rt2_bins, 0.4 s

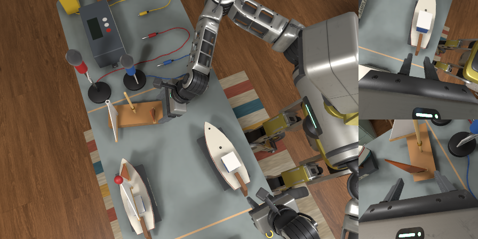R 528 -191 92, 56 -9 -82, -16 -99 0, 80. L 324 176 157, 12 -49 -86, -97 -23 -1, 30. Base. Camera 513 203 1034, -4 -34 -94, -97 25 -5

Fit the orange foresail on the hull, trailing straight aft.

0 131 126 125 128 128 128 70 128 128 128 128 128 128 185 128 128 128
